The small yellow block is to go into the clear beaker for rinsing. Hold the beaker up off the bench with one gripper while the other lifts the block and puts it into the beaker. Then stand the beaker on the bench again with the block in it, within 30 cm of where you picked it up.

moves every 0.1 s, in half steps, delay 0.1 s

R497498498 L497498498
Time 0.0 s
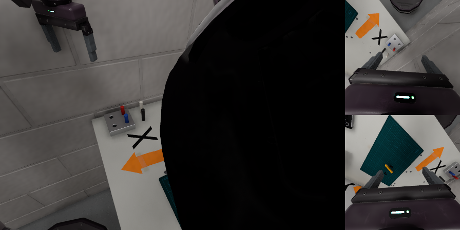C546 R538576300500600500404500529110e501502232 L435564363500600500404500529110e371495302

R497502498 L497502498
R497510498e501512506 L497510498e505514503
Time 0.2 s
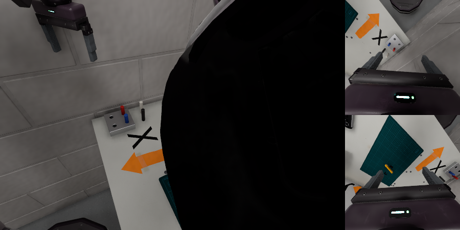C546 R538576300500600500404500529110e501502232 L435564363500600500404500529110e371495302

R498520499e500524507 L498520499e505528503
R498530499e500534507 L498530499e505538503
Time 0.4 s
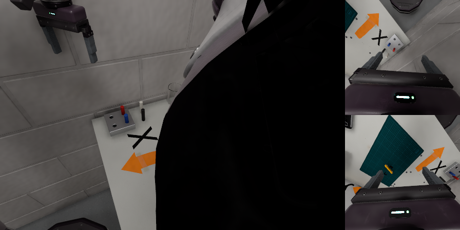C546 R538578300500600500404500529110e502503232 L435566363500600500404500529110e371495302

R497538498e502540504 L496540499e505542503
R497548498e505544503 L497548498e504544505
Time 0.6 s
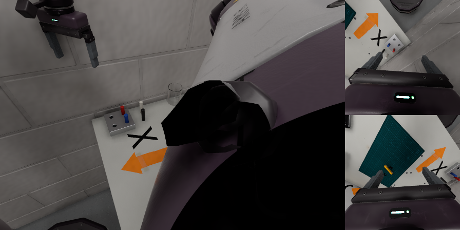C546 R538582300500600500404500529110e501507232 L435570363500600500404500529110e371499302

R497548498e508546503 L497550498e503544507
R498542499e505544503 L497544498e504544505
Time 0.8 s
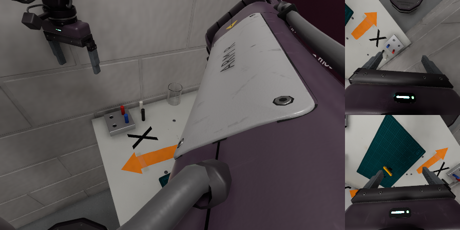C546 R538587300500600500404500529110e502512232 L435576363500600500404500529110e371504302

R498538499e501542506 L497540498e505544503
R497538498e501540506 L497538498e505544503
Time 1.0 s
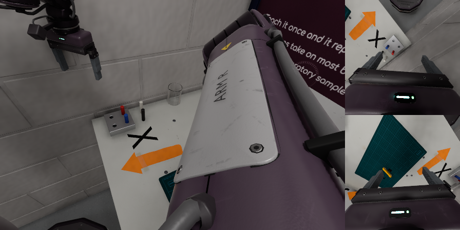C546 R538592300500600500404500529110e502516232 L435581363500600500404500529110e371508302

R497536498e501540506 L497536498e505542503
R498538499e501540506 L498538499e505542503
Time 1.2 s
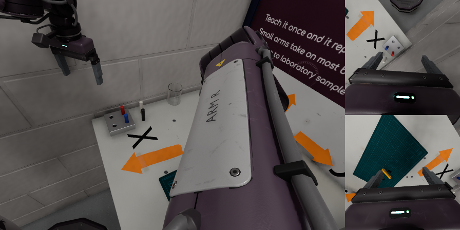C546 R538597300500600500404500529110e502521232 L435585363500600500404500529110e371513302

R497536501e501540506 L498538499e506542502
R497534498e500538507 L497536498e504542501
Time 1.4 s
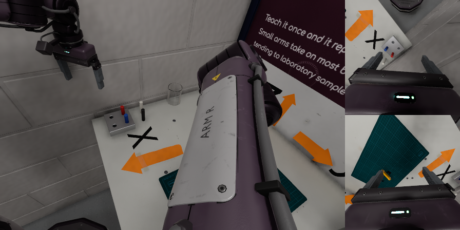C546 R538601300500600500404500529110e502525232 L435590363500600500404500529110e371517302

R497536498e499540504 L496536499e503542502
R497538498e501540506 L497538498e504544505
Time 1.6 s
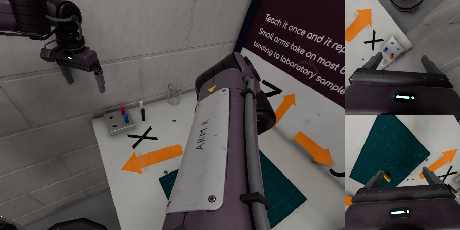C546 R538605300500600500404500529110e502530232 L435594363500600500404500529110e371522302

R498540499e501540506 L498540499e504544505
R498538499e501540506 L498538499e505542503
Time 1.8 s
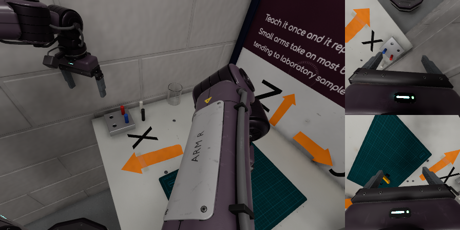C546 R538610300500600500404500529110e502534232 L435598363500600500404500529110e371526302

R497536498e501540506 L497536498e503542502
R497538498e502542504 L497538498e503542502
